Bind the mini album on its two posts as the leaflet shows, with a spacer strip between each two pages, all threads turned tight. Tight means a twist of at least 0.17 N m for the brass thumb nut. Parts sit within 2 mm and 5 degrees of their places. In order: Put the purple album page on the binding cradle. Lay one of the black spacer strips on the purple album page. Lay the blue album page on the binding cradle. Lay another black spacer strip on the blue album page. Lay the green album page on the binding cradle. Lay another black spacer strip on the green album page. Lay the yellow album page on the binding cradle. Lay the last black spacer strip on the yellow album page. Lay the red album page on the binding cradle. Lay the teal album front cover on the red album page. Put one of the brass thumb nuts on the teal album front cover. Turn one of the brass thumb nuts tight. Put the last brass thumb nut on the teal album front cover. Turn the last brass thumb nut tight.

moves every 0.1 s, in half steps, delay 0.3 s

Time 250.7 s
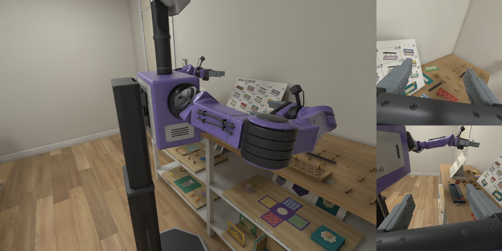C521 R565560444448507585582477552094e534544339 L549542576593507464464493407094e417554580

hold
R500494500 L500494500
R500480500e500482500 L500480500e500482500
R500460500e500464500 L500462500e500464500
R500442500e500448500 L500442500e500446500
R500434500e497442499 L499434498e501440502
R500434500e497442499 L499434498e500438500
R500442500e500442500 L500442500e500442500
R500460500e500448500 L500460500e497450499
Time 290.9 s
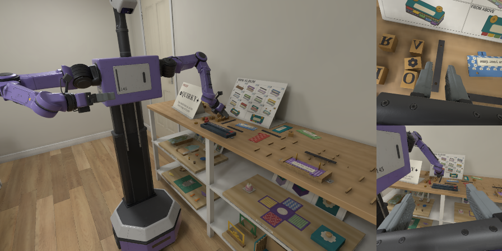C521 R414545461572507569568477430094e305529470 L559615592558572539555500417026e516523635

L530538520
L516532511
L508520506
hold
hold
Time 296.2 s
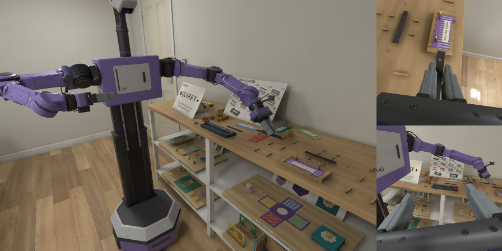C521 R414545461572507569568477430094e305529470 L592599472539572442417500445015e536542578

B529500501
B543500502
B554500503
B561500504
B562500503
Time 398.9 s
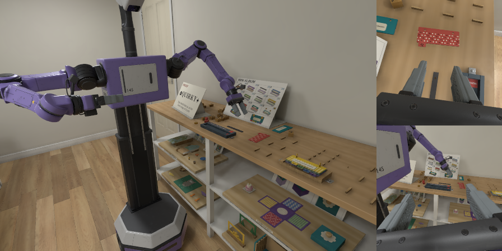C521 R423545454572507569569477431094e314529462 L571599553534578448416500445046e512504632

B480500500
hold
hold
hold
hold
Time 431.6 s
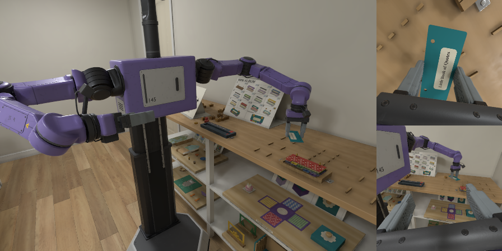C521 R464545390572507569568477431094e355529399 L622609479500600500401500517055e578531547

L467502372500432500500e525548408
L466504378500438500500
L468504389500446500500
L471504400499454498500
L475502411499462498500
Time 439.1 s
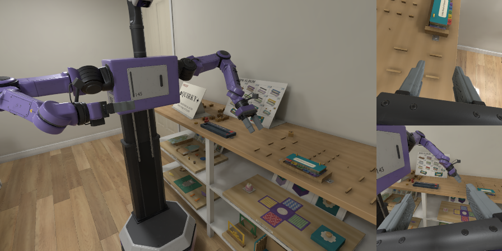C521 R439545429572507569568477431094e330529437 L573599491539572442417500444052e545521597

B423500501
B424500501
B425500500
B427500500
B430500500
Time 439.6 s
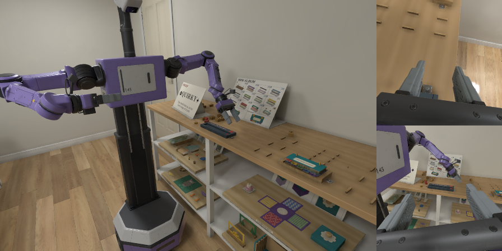C521 R418545461572507569568477431094e309529469 L552599523539572442417500444052e524521629

B434500500
B439500501
B444500501
B451500500
B458500500
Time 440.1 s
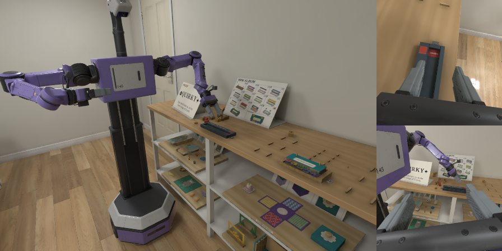C521 R398545491572507569568477431094e290529498 L533599553539572442417500444052e505521658

B465500500
B472500500
B480500500
B488500500
hold
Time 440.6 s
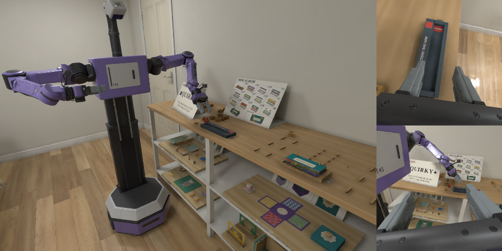C521 R387545508572507569568477431094e278529515 L521599570539572442417500444052e493521675

hold
hold
hold
hold
hold
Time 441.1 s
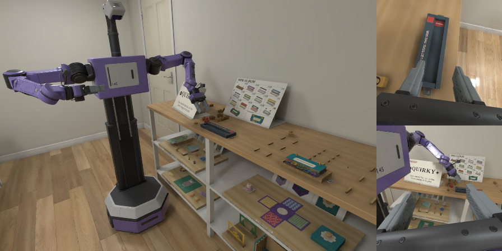C521 R386545510572507569569477431094e277529518 L520599572539572442417500444052e492521678

hold
hold
L493508511511500507500
L483514525522500516500
L474522538538500526500
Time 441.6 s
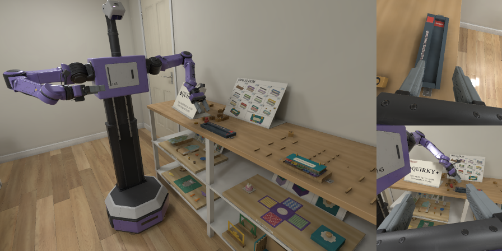C521 R386545510572507569569477431094e277529518 L520599572539572442417500444052e492521678

L466526545549500533500
L462530546557502538500
L461532547562502541500
L457536550563502545500
L458538552562502543500
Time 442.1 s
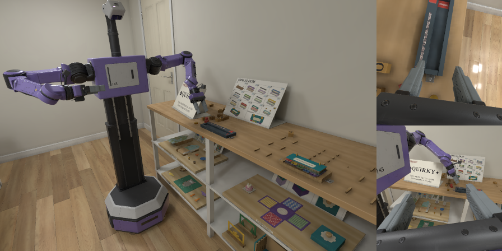C521 R386545510572507569569477431094e277529518 L516603578528587460417500444052e493521676

L458544552552500536500
L461546547538500527500
L468550538525500517500
L478550528
L487538519
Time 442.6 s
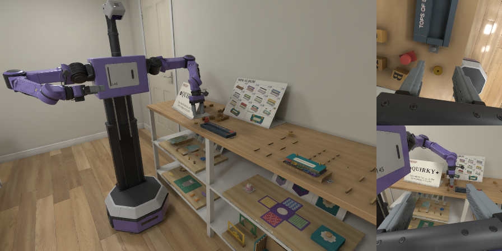C521 R386545510572507569569477431094e277529518 L509610587504600494417500444052e498528670

hold
hold
hold
hold
hold
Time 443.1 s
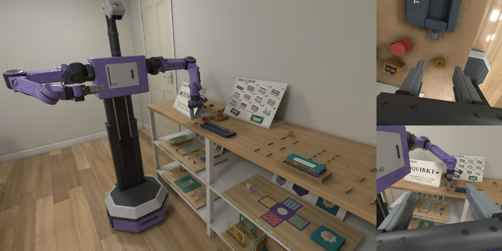C521 R386545510572507569569477431094e277529518 L506617591500600500417500445052e499530669

L499516498500500500480
L497530499
L497542499
L498542501
L500536500
L500528500
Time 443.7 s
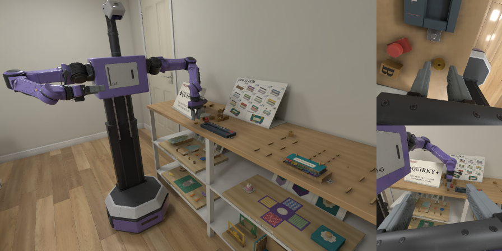C521 R386545510572507569569477431094e277529518 L505620591500600500417500445032e499532668

L500518500
hold
hold
hold
L500500500500500500468
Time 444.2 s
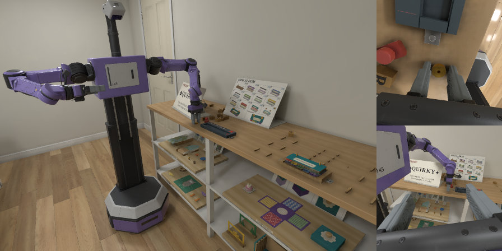C521 R386545510572507569569477431094e277529518 L505626591500600500417500445032e500534666

hold
hold
hold
hold
hold
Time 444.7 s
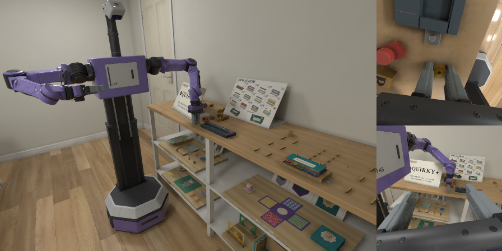C521 R386545510572507569569477431094e277529518 L505626591500600500417500445024e500534666

L500482500
L500462500
L500432500
L503408497500498500500
L515396487500488500500
L528396476500472500500
L537418473500442500500
L542442474501412502500
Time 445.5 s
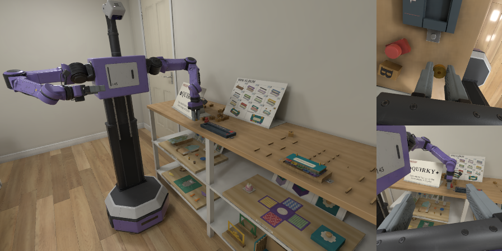C521 R386545510572507569569477431094e277529518 L506616591500600500417500444024e498530669

L539466479501390502500
L536480482500378500500
L533488485500374500500
L532492488502374499500
L528496489500374500500
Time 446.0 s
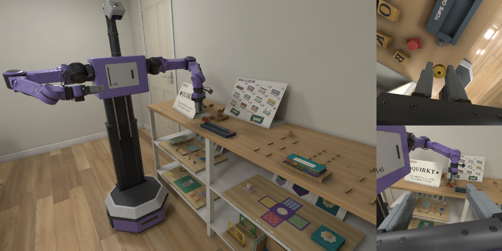C521 R386545510572507569569477431094e277529518 L512603586499600500450500413024e499530667

L525498487502374499500
L523500486499374498500
Re500498500 L521500487500374500500e506518485
L518500486500374500500
L516500484500372500500
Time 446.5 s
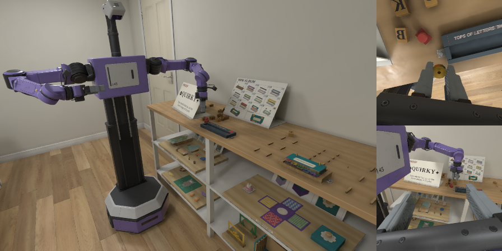C521 R386545510572507569569477431094e277529518 L518601584500600500530500405024e501532664

L517500480500372500500
L517500475500374500500
L518500473500378500500
L518500471500390500500
L513500477500420500500
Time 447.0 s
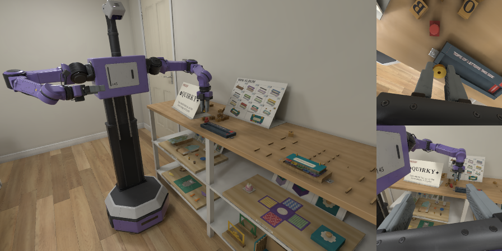C521 R386545510572507569569477431094e277529518 L521602581500600500590500457024e502536661

hold
hold
L502498499500492500500
hold
hold
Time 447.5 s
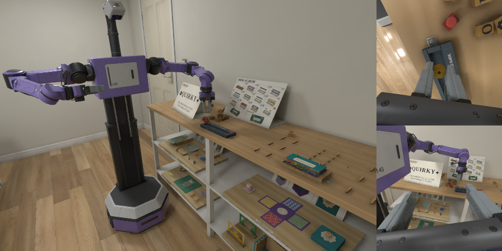C521 R386545510572507569569477431094e277529518 L524602576500600500599500513024e503538657

hold
B504500500
B510500500
B518500500
B525500500
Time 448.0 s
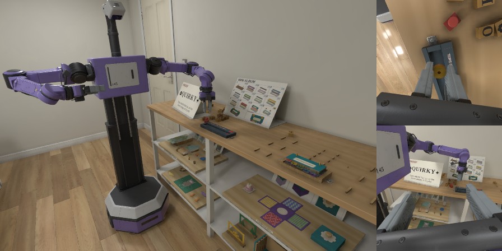C521 R386545510572507569569477431094e277529518 L524601576500600500599500515024e503538657

B533500500
B540500500
B547500500
B552500500
B558500500
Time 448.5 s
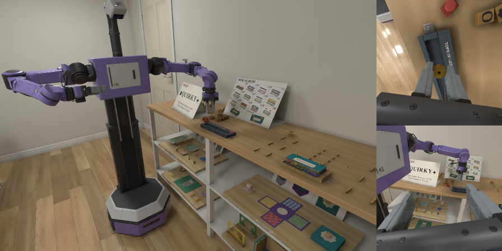C521 R392545500572507569569477431094e285529506 L531601567500600500599500515024e511538646

B563500499
B567500499
B571500500
B574500500
B576500500
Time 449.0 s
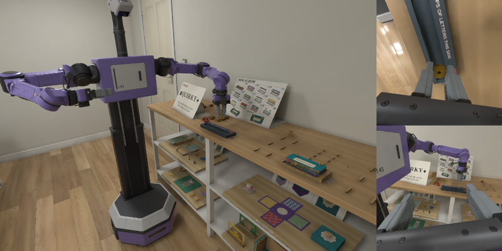C521 R408545476572507569568477431094e301529481 L546601543500600500599500515024e527538621

B577500499
B578500500
B577500500
B576500500
B574500500
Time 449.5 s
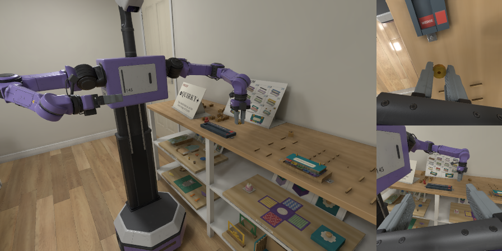C521 R429545444572507569568477431094e322529449 L567601511500600500599500515024e549538588

B572500500
B569500500
B565500499
B560500499
B554500500
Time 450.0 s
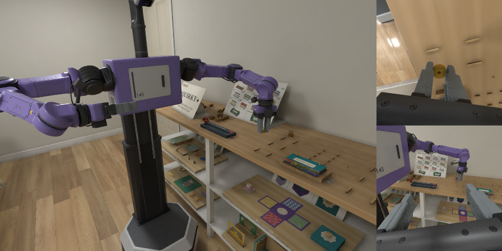C521 R450545413572507569568477431094e343529418 L588602479500600500599500515024e569538557

B549500500
B542500500
B536500500
B528500500
B521500500
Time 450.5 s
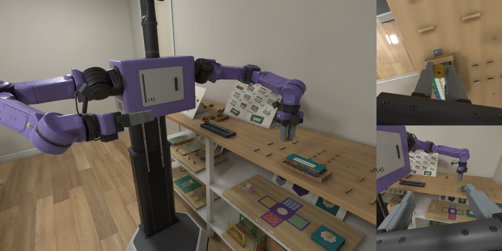C521 R465545389572507569568477431094e358529396 L604602455500600500599500515024e584538534

B513500500
hold
hold
hold
hold
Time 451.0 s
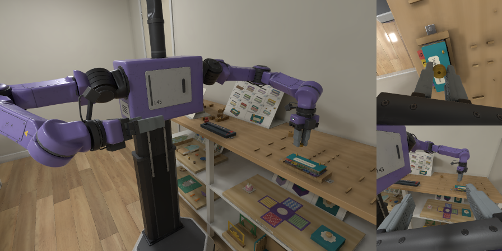C521 R472545379572507569568477431094e363529388 L610602445500600500599500515024e589538526

hold
hold
L504518499
L504534501
L506546500
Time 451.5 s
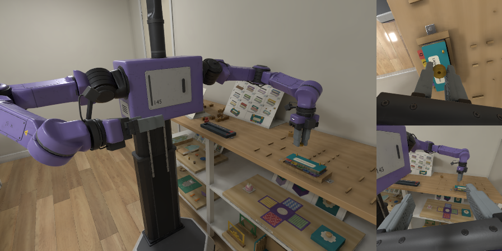C521 R471545380572507569568477431094e363529388 L610601446500600500599500515024e589538527

L506548498
L506536498
hold
hold
hold
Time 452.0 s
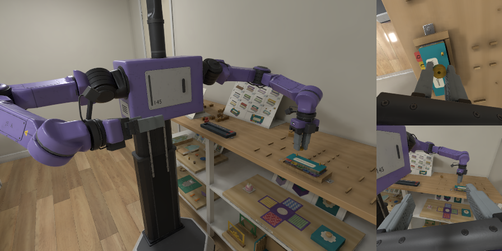C521 R471545380572507569568477431094e363529388 L611608445500600500599501515024e589541525

hold
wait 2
L499502504
L499502509
L497502511
L498502513
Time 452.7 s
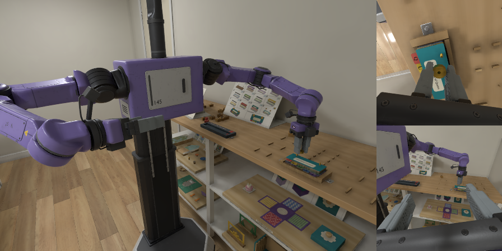C521 R472545380572507569568477431094e363529388 L611610445500600500599500515024e589541525

L498502513
L498502513
L498502513
L499504515
L500504513
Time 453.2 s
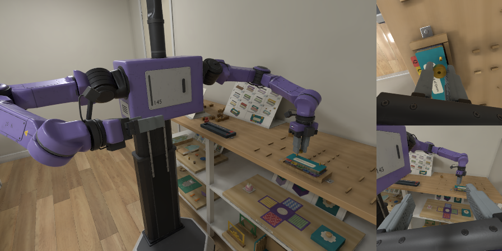C521 R471545380572507569568477431094e363529388 L611610447500600500599500515024e589540527

L500506513
L499508509
L499510504
L499512503
L500512500
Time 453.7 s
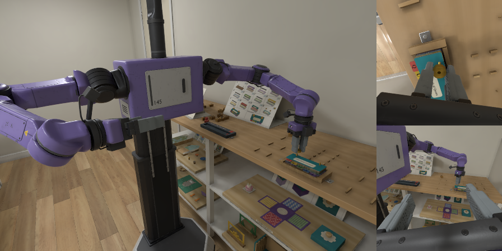C521 R471545380572507569568477431094e363529388 L611611450500600500599500515024e588538529

L500512500
L500512500
L500512500
L500510500
hold
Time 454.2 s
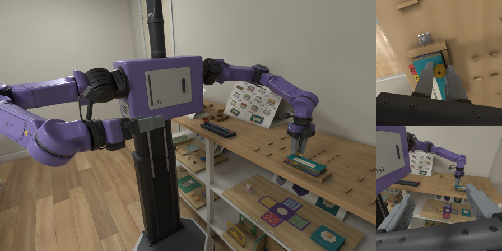C521 R471545380572507569568477431094e363529388 L611613450500600500599500515024e588539529

L500504500
hold
hold
L498500501502544499500
L498500501502588499500
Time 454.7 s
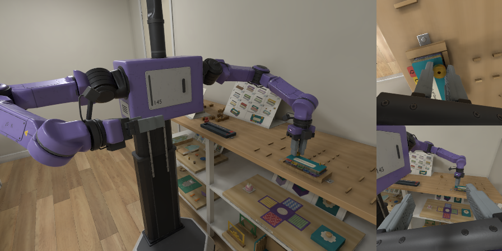C521 R471545380572507569568477431094e363529388 L611615450500600500599500515024e588539529

L498500501500626500500
L500500500500642500500
L500500500500650500500
L500500500500652500500e500500500
L500500500500654500500
L500500500500654500500
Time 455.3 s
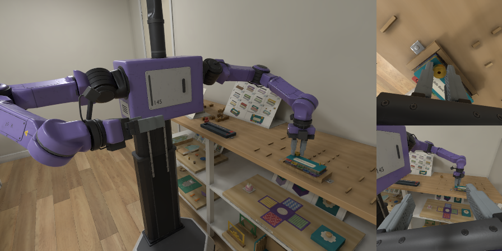C521 R472545380572507569568477431094e363529388 L611615450500600500590500456024e589539528

L500500500500654500500
L500500500498652501500
L500500500498652501500
L500500500500652500500
L500500500500652500500e499500503
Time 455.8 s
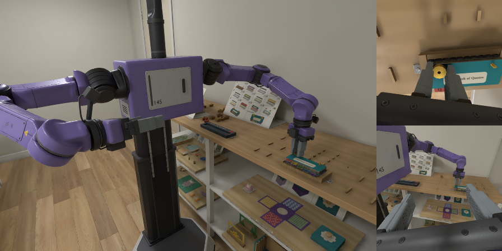C521 R471545380572507569568477431094e363529388 L611615450500600500511500401024e589538528

L501500502500652500500
L499500503498654501500
L499500503501654502500
L500500500501654502500
L500500500501652502500
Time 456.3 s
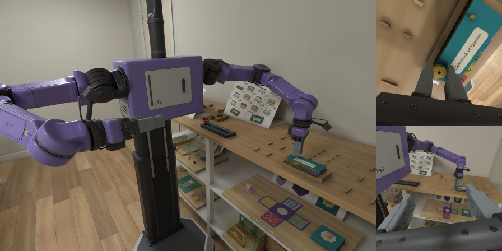C521 R471545380572507569568477431094e363529388 L611615450500600500423500436024e589538528

L500500500501652502500
L500500500500654500500e498504501
L500500500500654500500
L500500500501654502500
L500500500501654502500
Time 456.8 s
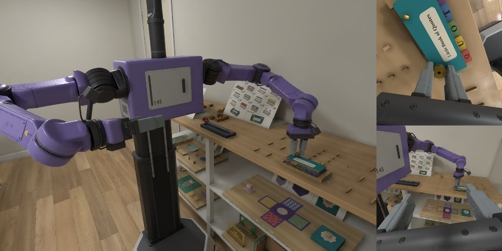C521 R471545380572507569568477431094e363529388 L611615450500600500404500529024e589537528

L500500500501652502500
L500500500501652502500
L500500500501646502500
L500500500501610502500
hold
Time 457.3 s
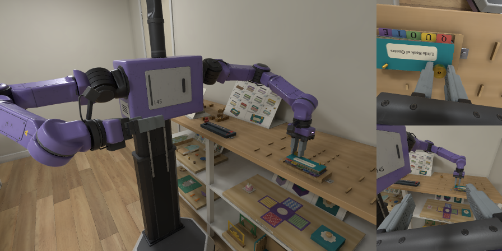C521 R471545380572507569568477431094e363529388 L611615450500600500473500596024e589537528

L500500500500530500500
hold
hold
hold
L500500500500500500510
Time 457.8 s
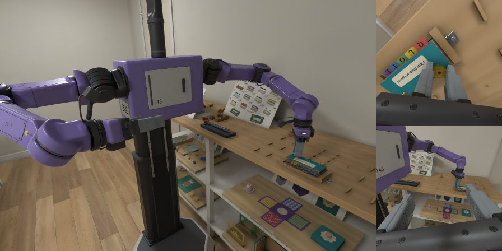C521 R471545380572507569568477431094e363529388 L611615450500600500529500596024e589537528

L500500500500500500507
hold
hold
L500500500500492500500
L498500501499454498500
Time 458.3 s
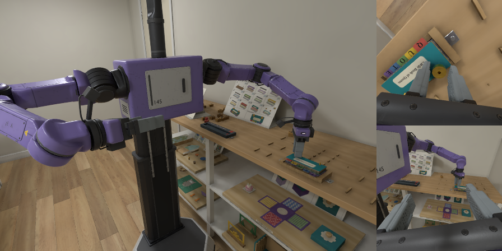C521 R471545380572507569568477431094e363529388 L611615450500600500530500595031e589537528

L500500500499410498500
L500500500500372500500e498508501
L500500500500352500500
L500500500500344500500
L500500500500342500500
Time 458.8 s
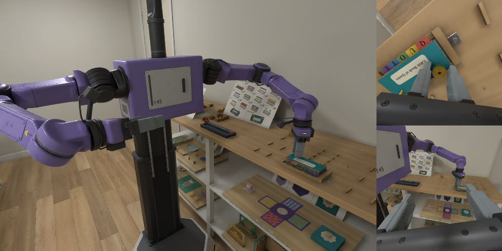C521 R471545380572507569568477431094e363529388 L611615450500600500506500600031e589537528

L500498500500340500500
L498500501500340500500
L500500500500340500500
L500500500500340500500
L500500500500340500500e498508501
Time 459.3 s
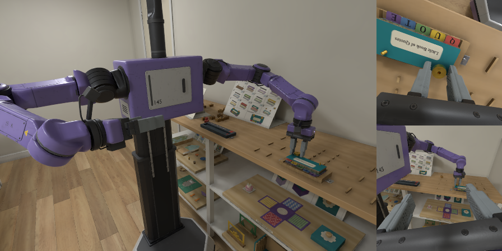C521 R471545380572507569568477431094e363529388 L611615450500600500419500558031e589537528

L500500500500340500500
L500500500502340499500
L500500500502340499500
L500500500502340499500
L500500500500340500500
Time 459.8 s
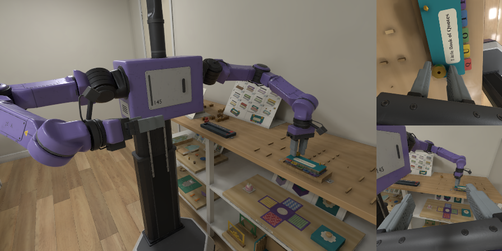C521 R471545380572507569568477431094e363529388 L611615450500600500409500459031e589538528

L500500500499340498500
L500500500499340498500
L500500500500340500500e498508501
L500500500500340500500
L500500500500340500500
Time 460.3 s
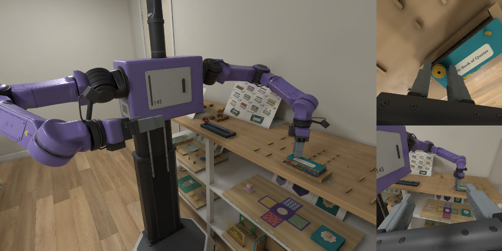C521 R471545380572507569568477431094e363529388 L611615450500600500489500401031e589538528

L500500500500342500500
L500500500500342500500
L499498498500340500500
L500498500500340500500
L500500500500348500500
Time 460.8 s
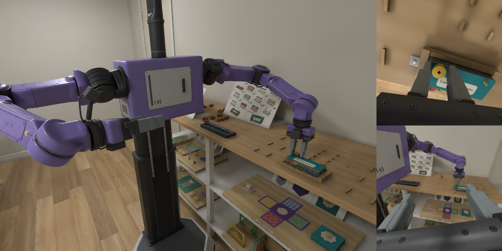C521 R471545380572507569568477431094e363529388 L611615450500600500580500440031e589539528

L498500501500386500500
hold
hold
L500500500500490500490
hold
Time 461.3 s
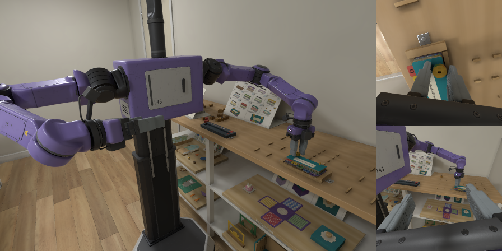C521 R471545380572507569568477431094e363529388 L611615450500600500596500529031e589539528

L500500500501506502500
L500500500501546502500e498510501
L500500500500590500495
L500500500500628500500
L500500500500648500500
